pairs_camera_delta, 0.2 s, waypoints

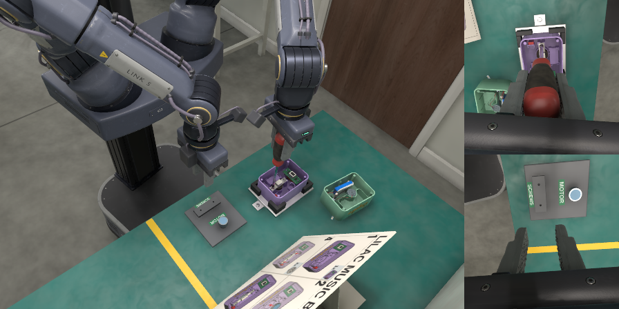R -64 46 811, -4 62 78, 64 62 -46, 30. L 108 -12 816, -4 63 78, -50 -69 53, 29. Base. Camera 1624, 4 -63 -78

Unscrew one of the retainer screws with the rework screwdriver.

R: position x=+0 y=+0 z=+0 | L: position x=+0 y=+3 z=+1 rotation rx=+1.3 ry=-20.0 rz=-24.9 grip=-29 | base forward=+0 left=+0 turn_left=+0.0
